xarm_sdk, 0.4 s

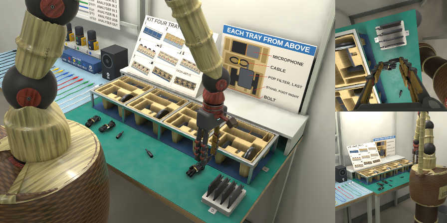R 439 -304 128, 1 -1 -100, -99 16 -1, 52. Base. Camera -349 -710 825, 69 50 -52, 61 -79 4
arm.set_servo_cartesian([439.4, -304.2, 127.9, -179.5, -0.6, -99.3])
arm.set_gripper_position(336)
base.move(0.0, 0.0, 0.0)

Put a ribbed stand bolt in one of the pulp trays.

arm.set_servo_cartesian([546.7, -264.6, 135.8, -179.6, -0.1, -99.9])
arm.set_gripper_position(300)
base.move(0.1, -0.1, 0.0)
